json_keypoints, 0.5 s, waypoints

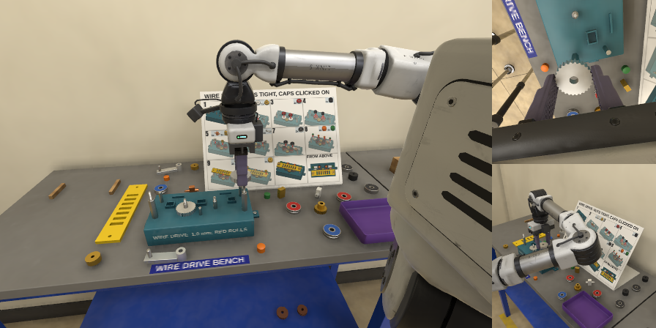R 587 148 150, 0 -1 -100, 100 0 0, 44. Base. Camera 143 184 412, 88 -9 -47, -11 -99 -1
{"arm": {"points": [586.8, 149.1, 269.8, 554.5, 148.1, 149.9, 618.5, 148.0, 149.7]}, "base": [0.0, 0.0, 0.000]}

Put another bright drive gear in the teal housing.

{"arm": {"points": [602.2, 209.7, 238.3, 575.6, 209.3, 118.2, 629.6, 209.2, 118.4]}, "base": [-0.1, 0.3, 0.000]}
